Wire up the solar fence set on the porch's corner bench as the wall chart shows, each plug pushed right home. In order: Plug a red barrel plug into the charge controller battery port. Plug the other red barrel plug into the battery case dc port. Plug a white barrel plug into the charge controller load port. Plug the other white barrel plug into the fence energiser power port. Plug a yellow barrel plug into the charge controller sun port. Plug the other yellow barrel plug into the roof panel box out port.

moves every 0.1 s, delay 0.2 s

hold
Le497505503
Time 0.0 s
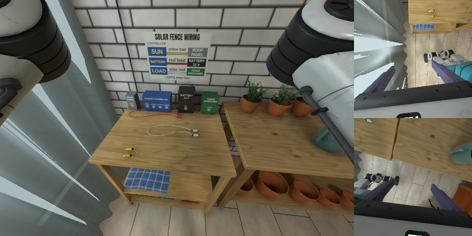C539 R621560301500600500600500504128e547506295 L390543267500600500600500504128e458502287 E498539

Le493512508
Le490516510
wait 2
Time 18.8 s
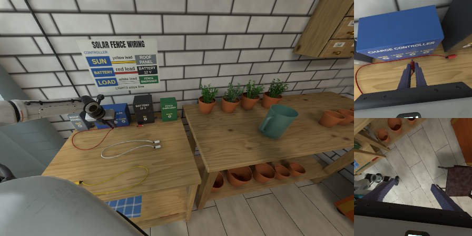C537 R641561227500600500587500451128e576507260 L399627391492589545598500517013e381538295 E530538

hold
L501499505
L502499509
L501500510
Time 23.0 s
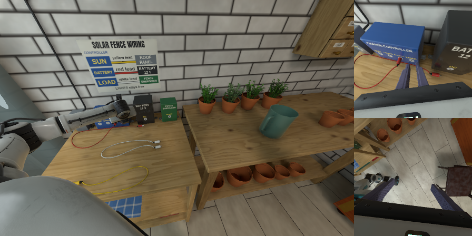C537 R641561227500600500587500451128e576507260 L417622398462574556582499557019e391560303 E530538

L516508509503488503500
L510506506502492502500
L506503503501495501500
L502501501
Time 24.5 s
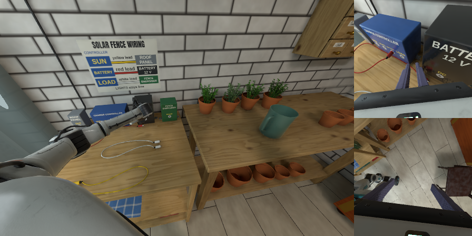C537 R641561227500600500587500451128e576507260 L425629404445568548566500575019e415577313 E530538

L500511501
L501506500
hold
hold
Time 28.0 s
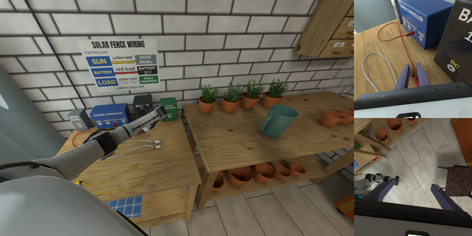C537 R641561227500600500587500451128e576507260 L432635388429568517523499597024e435583317 E530538

L509489501499516498500
L504496504499523497500
L502499505498528497500
L502499505497531497503
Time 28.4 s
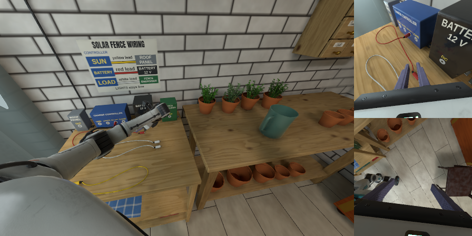C537 R641561227500600500587500451128e576507260 L437629387433570526537500593024e430582316 E530538

L503499505497532497500
L504499504496532497500e454477485
L505499503496533497500
L505499502496533498500
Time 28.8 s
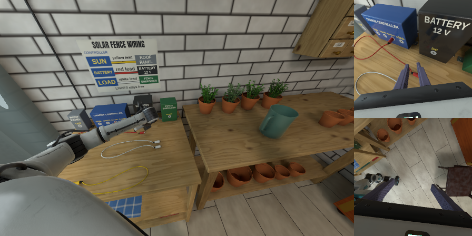C537 R641561227500600500587500451128e576507260 L439628390455573550575501566027e410578309 E530538

L505498501496533498500
L505498501495533498500
L504499500495533499500
L503499499495533500503
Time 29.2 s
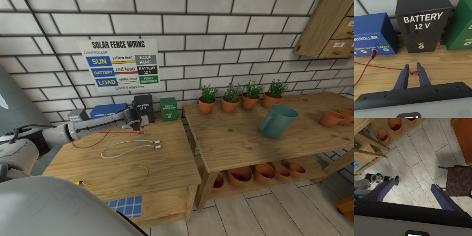C537 R641561227500600500587500451128e576507260 L441628390486578561598501521027e392564302 E530538

L503499498495532500500
L503498499496531501500
L502498498497531502500
L502498497497531502500
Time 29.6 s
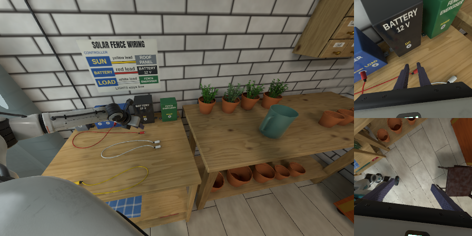C537 R641561227500600500587500451128e576507260 L443627390516582554596500471027e385551298 E530538

L502498497496531502500
L503498496496532503500
L502498495498531503500
L501499495498528503500
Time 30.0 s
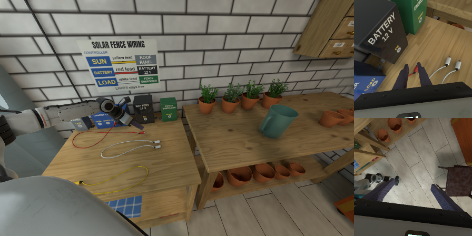C537 R641561227500600500587500451128e576507260 L443626389536586537572500430030e385551299 E530538

L501499496499523502500
L501500497499518502500
L500500498499513502500
L500500499500508501500
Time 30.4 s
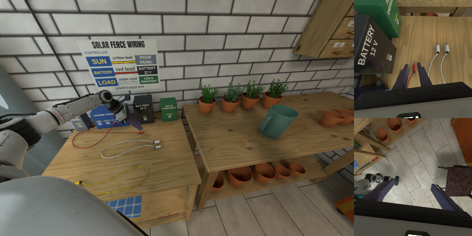C537 R641561227500600500587500451128e576507260 L444625387545588517537500407030e392558304 E530538

L499500500
L499500500500501501500
hold
hold
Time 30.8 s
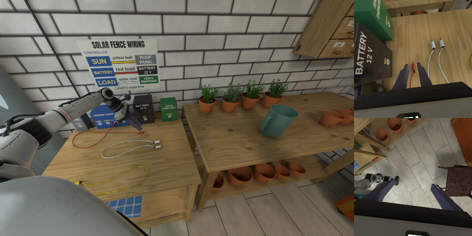C537 R641561227500600500587500451128e576507260 L444625386545589511524499403030e395560307 E530538

hold
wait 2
L500506500
L501512500501500500500
L501518501
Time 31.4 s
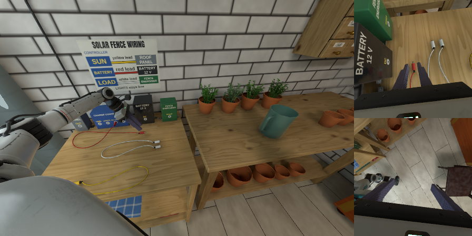C537 R641561227500600500587500451128e576507260 L444625386545589510523500403030e395560307 E530538

L501521500
L501519500
L500514500
L500508500
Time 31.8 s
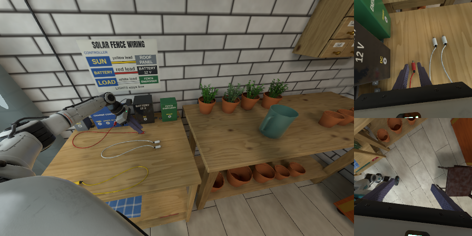C537 R641561227500600500587500451128e576507260 L444632387545589511523500403030e396563307 E530538

hold
hold
L500499500500500500470
hold
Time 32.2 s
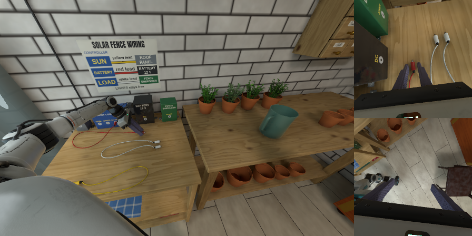C537 R641561227500600500587500451128e576507260 L444637387545589511523500403030e397565307 E530538

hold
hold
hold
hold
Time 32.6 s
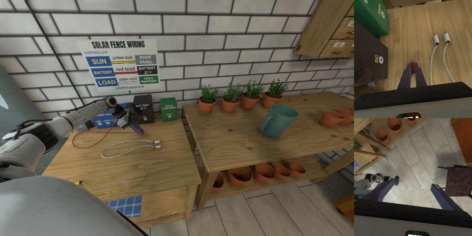C537 R641561227500600500587500451128e576507260 L444636387545589511523500403013e397565307 E530538

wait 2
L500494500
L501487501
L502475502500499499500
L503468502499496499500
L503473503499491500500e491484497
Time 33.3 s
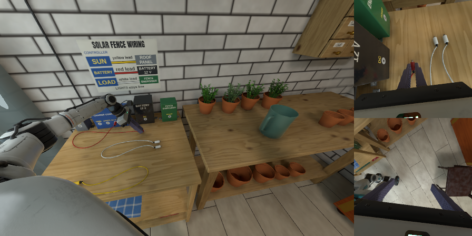C537 R641561227500600500587500451128e576507260 L445632387545589511523500403014e397564307 E530538

L503483504500486500500e489485495
L503492504500483499500e490491493
L502499504500482499500
L501502504500482500500
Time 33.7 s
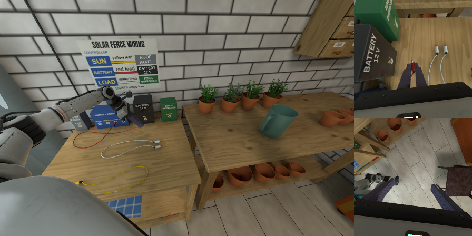C537 R641561227500600500587500451128e576507260 L446622388542589518539500408013e393558306 E530538

L502502504500483500500
L501501504500483500500
L501501504500482500500
L501502504500482500500
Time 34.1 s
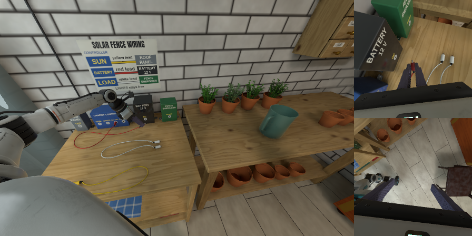C537 R641561227500600500587500451128e576507260 L447622390536589529563500422013e390556303 E530538

L501502503500483500500
L501501503500483499500
L501501503500482499500
L501502503500482500500
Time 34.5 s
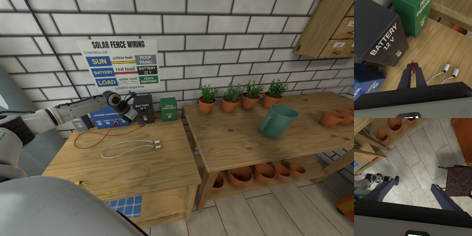C537 R641561227500600500587500451128e576507260 L447623392527589538582500442013e389555303 E530538

L501502503500482500500
L501501503500482500500
L501501503500482500500
L501502502499482500500
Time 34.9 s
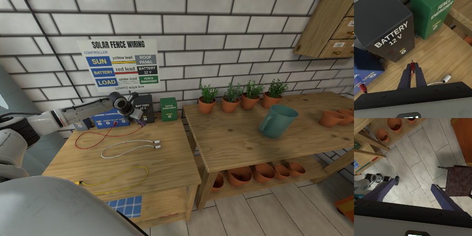C537 R641561227500600500587500451128e576507260 L447624393516588544594500467013e391557304 E530538

L500502502499483500500
L500501502500483500500
L500502502500483500500
L500503505500484501500
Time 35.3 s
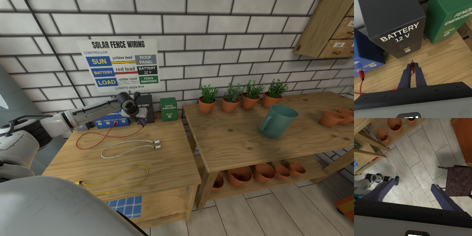C537 R641561227500600500587500451128e576507260 L448624394504589546600499494013e395561307 E530538

L499504509500486501500
L499506511500492500500
L498505511501497500500
L498503506
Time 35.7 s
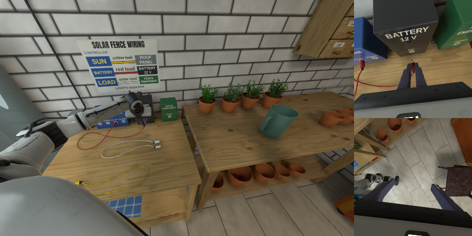C537 R641561227500600500587500451128e576507260 L447626397493589545599500516013e402566310 E530538

L500500502500500500500
hold
hold
hold
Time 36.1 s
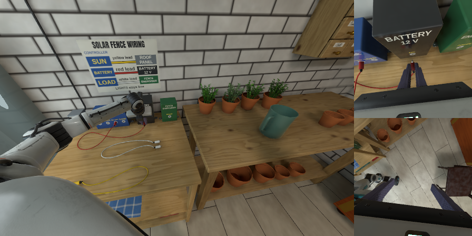C537 R641561227500600500587500451128e576507260 L447627400492589545598500518013e404567311 E530538

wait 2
L500500497498500500500
L501500494496500499500
L503499489492500498500
L503499485489500498500
L503503485489500498500
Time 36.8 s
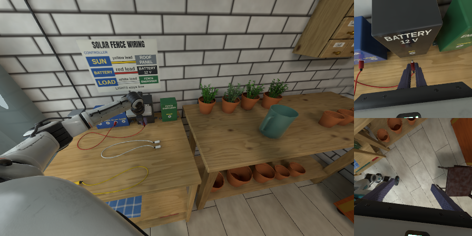C537 R641561227500600500587500451128e576507260 L447627398493590543598500518013e404567312 E530538

L502509487491500499500
L501514492494500499500
L501517496497500499500
L500516499
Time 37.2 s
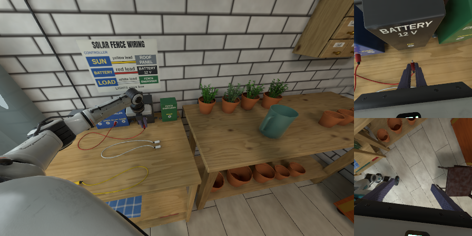C537 R641561227500600500587500451128e576507260 L448629392495596529598500518013e406567313 E530538

L500513500500500501518
L500507500
hold
hold
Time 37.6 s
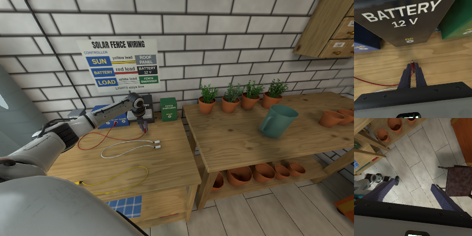C537 R641561227500600500587500451128e576507260 L449635391495597526598500518013e408570313 E530538

hold
hold
L500494498
L500487497501500499500
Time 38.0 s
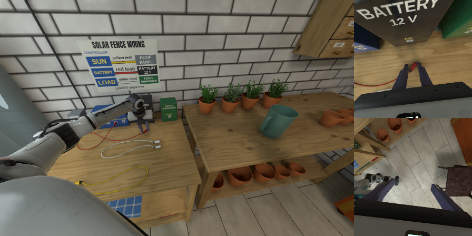C537 R641561227500600500587500451128e576507260 L449636391495597526598500518031e408570313 E530538

L500479497504500500500e489489498
L500476496507499501500
L500483499510499502500
L499492502512500502500
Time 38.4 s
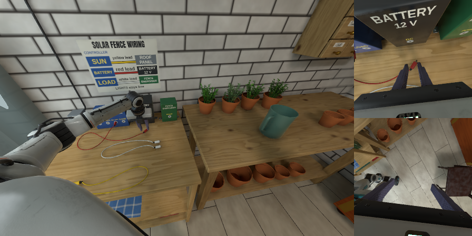C537 R641561227500600500587500451128e576507260 L449630390495596529598499518031e405567312 E530538

L500497503510500502500
L500498502506500501500
hold
hold
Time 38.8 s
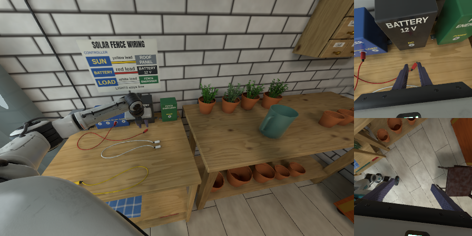C537 R641561227500600500587500451128e576507260 L449625390492590544598500518031e400565309 E530538

hold
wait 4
L500500500500502501500
L500500500500505501500
L500500500500509500500
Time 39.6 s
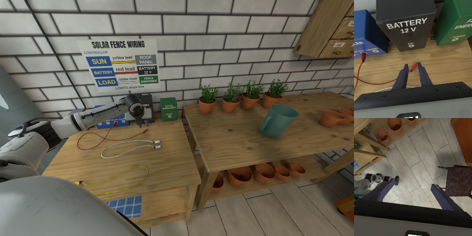C537 R641561227500600500587500451128e576507260 L449625391492589545598499518031e399565309 E530538

L500500501500513500500
L501500501500516500500
L500500501500518500500
L500500500500518500500
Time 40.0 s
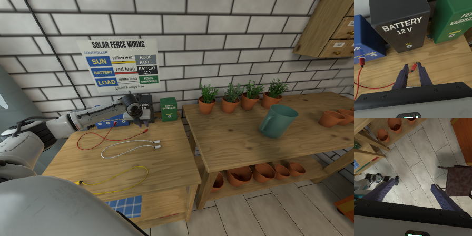C537 R641561227500600500587500451128e576507260 L449625391498589546600500505031e397563307 E530538

L501500500500518500500
L501500500500518500500
L500500501500518500500
L500500500500516500500
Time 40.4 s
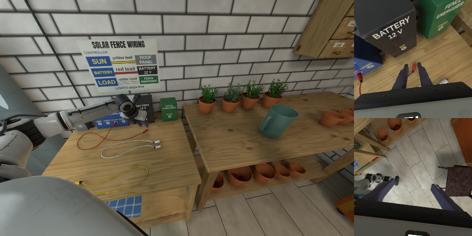C537 R641561227500600500587500451128e576507260 L449625391510589545597501477031e392559305 E530538

L500500500500514500500
L500500500500511500500
L500500500500507500500
hold
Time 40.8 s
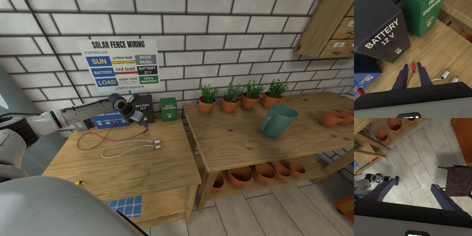C537 R641561227500600500587500451128e576507260 L449625391521589541588501453031e390557303 E530538

hold
hold
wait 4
L500506499
L500513499500500499500
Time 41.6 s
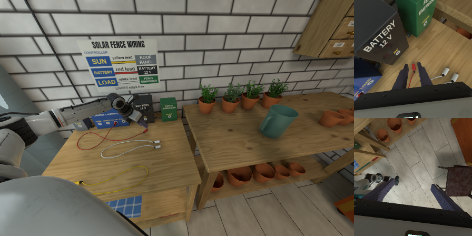C537 R641561227500600500587500451128e576507260 L449625391524589540585501448031e390556303 E530538

L500519500
L500521500
L500519500
L500513500
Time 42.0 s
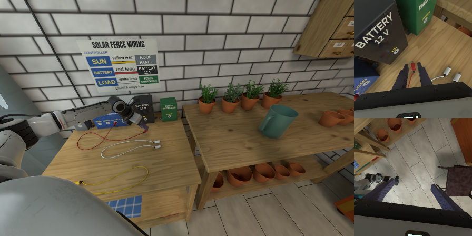C537 R641561227500600500587500451128e576507260 L449630391524589539585500448031e391558303 E530538

L500507500
hold
hold
L500500500500500500469
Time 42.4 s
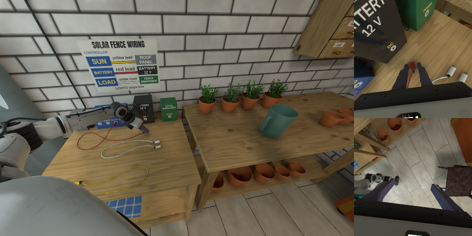C537 R641561227500600500587500451128e576507260 L449636391524589540585500448031e392561303 E530538

hold
hold
hold
hold
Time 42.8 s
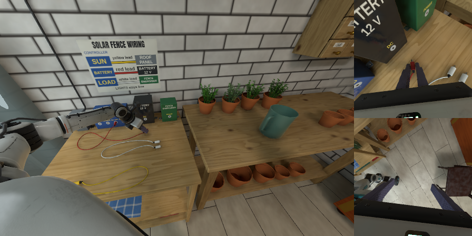C537 R641561227500600500587500451128e576507260 L449637391524589540585500448014e392561303 E530538

hold
L500493500
L500485501500499500500
L500475502500497500500
L500469503500494500500
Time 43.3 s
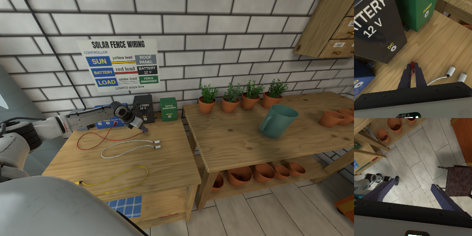C538 R641561227500600500587500451128e576507260 L449634391524589540586500448013e391560303 E530538

L499476504500489500500
L499489505500485500500
L499497505500483500500
L499501504500482500500
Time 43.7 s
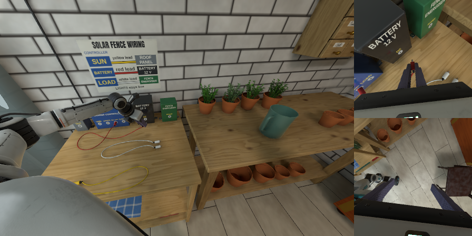C537 R641561227500600500587500451128e576507260 L449624392519588543592500460013e391557304 E530538

L499502504500482500500
L499502504500482500500
L498502504500482501500e511507508
L498502504500483501500
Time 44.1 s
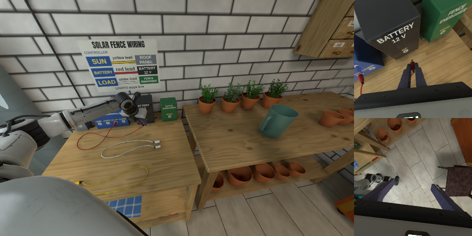C537 R641561227500600500587500451128e576507260 L448624394506589546599500487013e394561306 E530538

L498503506500484500500
L498504508500486500500
L498505509500491500500
L498505509
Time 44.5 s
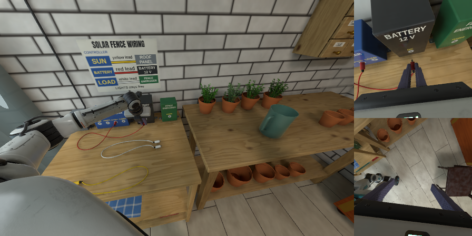C537 R641560227500600500587500451128e576507260 L447625396494589546599500513013e400564310 E530538

L499504506501499500500
hold
hold
hold
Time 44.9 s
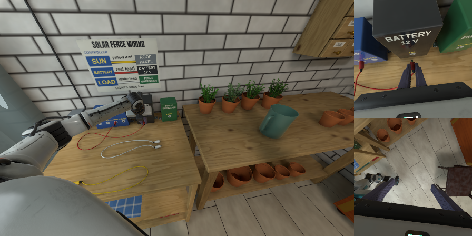C537 R641560227500600500587500451128e576507260 L447627400491588546598500519013e404566312 E530538

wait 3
L500500505499500500500
L501500510
L501500512
L499499511
